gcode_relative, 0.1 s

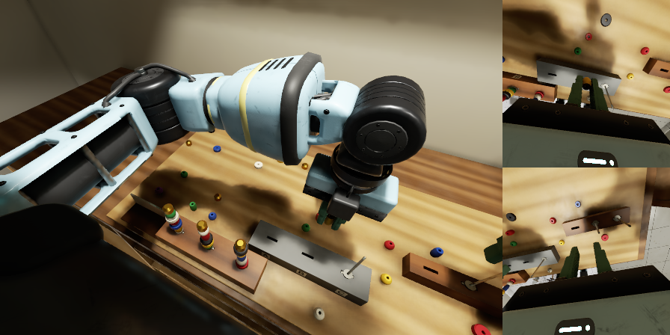R 455 -238 964, -1 1 -100, -1 -100 -1, 28. L 430 -3 929, 1 1 -100, 0 -100 -1, 15. Base. Camera 199 35 1269, 61 30 -74, 45 -90 0

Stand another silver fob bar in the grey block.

T1 G91 G1 X3.1 Y-7.9 Z-3.7
T2 G91 G1 X-9.2 Y-14.6 Z9.1 A0.0 B0.0 C0.0 S9.7
